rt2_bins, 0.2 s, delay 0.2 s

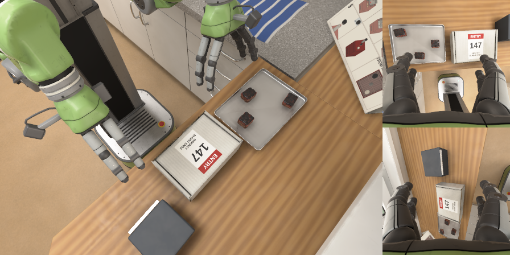R 550 -152 229, 47 -8 -88, -88 -4 -47, 126, tips 18 -74 147, 18 74 146, -18 74 147, -18 -74 147. L 566 167 228, 37 -11 -92, -6 -99 10, 126, tips 18 74 146, 18 -74 147, -18 -74 147, -18 74 147. Base. Camera 771 -126 652, -33 26 -91, 69 72 -4

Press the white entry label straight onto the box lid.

1 128 128 128 128 128 128 0 128 128 128 128 128 128 128 128 128 128 128 128 128 128 128 128 128 128 0 128 128 128 128 128 128 128 128 128 128 128 128 128 128 128
